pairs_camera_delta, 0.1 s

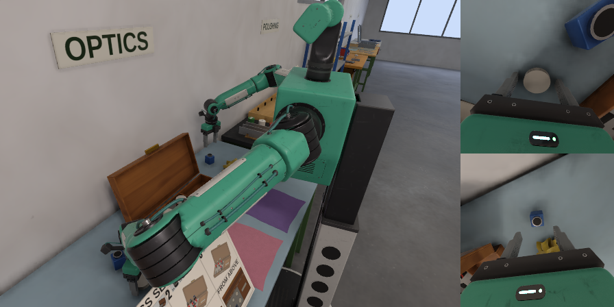R -111 -60 1546, -7 87 48, 62 -34 71, 68. L -291 413 907, -6 87 48, 15 -47 87, 79. Base. Camera 829, 6 -87 -48

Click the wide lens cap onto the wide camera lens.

R: position x=+0 y=+0 z=+0 rotation rx=-0.1 ry=+0.0 rz=+0.0 | L: position x=+0 y=+0 z=+0 rotation rx=+0.0 ry=-0.4 rz=-0.3 grip=-40 | base forward=+0 left=+0 turn_left=+0.0
